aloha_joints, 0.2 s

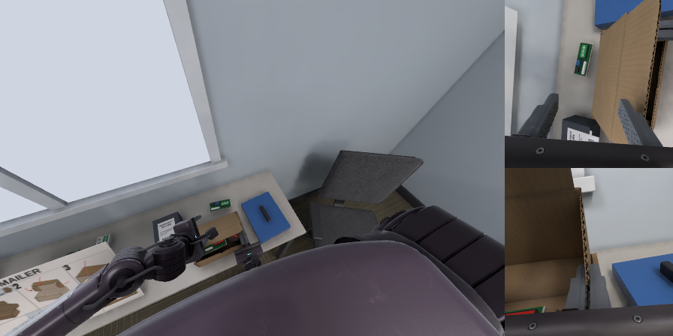R joints -16 -2 -45 52 61 36 34, 365 -76 110, 100 -4 -5, -4 -100 -4, 2. L joints 27 53 -70 132 -27 -62 16, 369 61 289, 53 -26 -81, -84 -2 -54, 70. Torso joints 932. Base. Camera 123 -28 877, 57 -24 -79, -38 -92 0
[0.467, 0.925, -1.214, 2.310, -0.479, -1.079, 0.287, 0.64, -0.274, -0.037, -0.780, 0.909, 1.063, 0.633, 0.592, 0.02, 0.932, 0.000, 0.000, 0.000]

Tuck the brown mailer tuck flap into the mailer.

[0.456, 0.934, -1.293, 2.280, -0.384, -1.058, 0.218, 0.64, -0.273, -0.036, -0.780, 0.910, 1.061, 0.630, 0.592, 0.04, 0.932, 0.000, 0.000, 0.000]
